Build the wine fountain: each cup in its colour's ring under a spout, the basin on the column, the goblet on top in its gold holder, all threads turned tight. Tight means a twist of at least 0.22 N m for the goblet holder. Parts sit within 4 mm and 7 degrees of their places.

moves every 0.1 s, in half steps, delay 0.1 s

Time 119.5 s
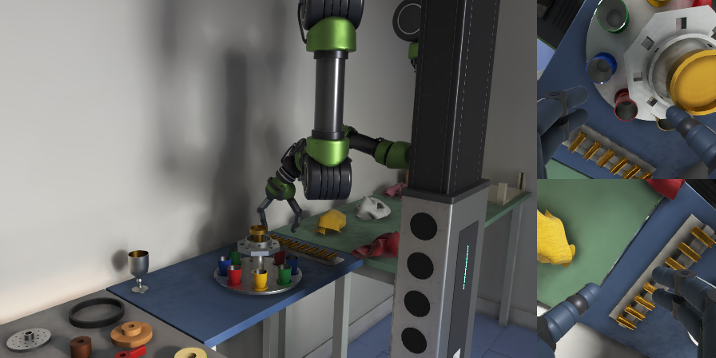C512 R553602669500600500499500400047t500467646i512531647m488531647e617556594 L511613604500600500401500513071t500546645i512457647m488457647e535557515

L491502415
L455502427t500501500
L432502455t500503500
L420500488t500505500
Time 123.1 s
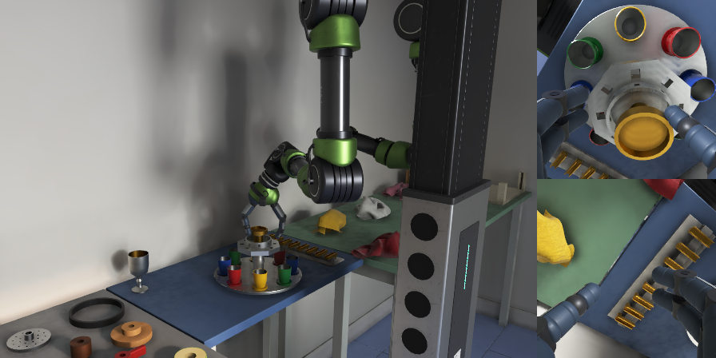C512 R553602668500600500499500400047t500467646i512531647m488531647e617556594 L497614594501600500401501512071t500545645i512457647m488457647e538556507

Lt500500501
Lt500498500
Lt500498500
hold
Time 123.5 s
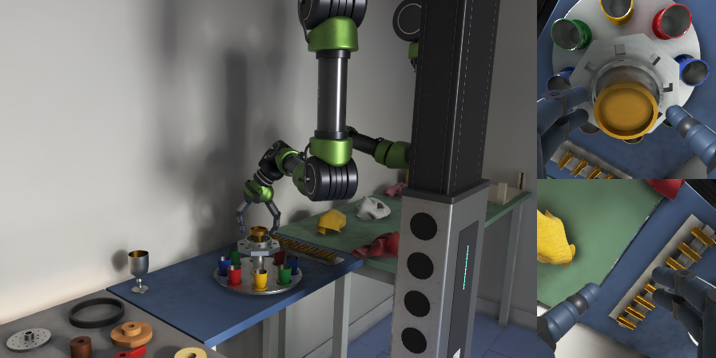C512 R553602669500600500499500400047t500467646i512531647m488531647e617556594 L495614598500600500401500513071t500545645i512457647m488457647e537556513

hold
hold
L499500501
hold
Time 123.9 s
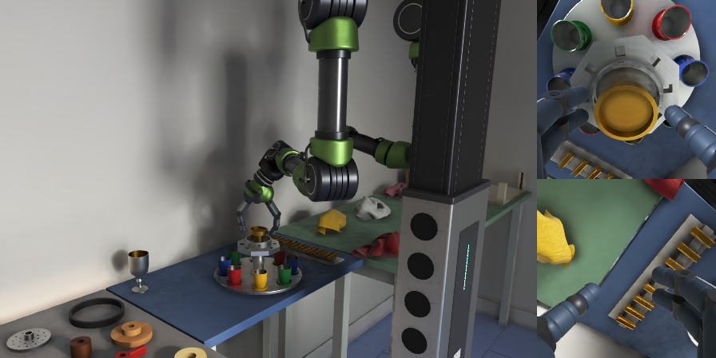C512 R553602669500600500499500400047t500467646i512531647m488531647e617556594 L495614598500600500401500513070t500544645i512457647m488457647e537556513

hold
hold
L531500520
L558500541
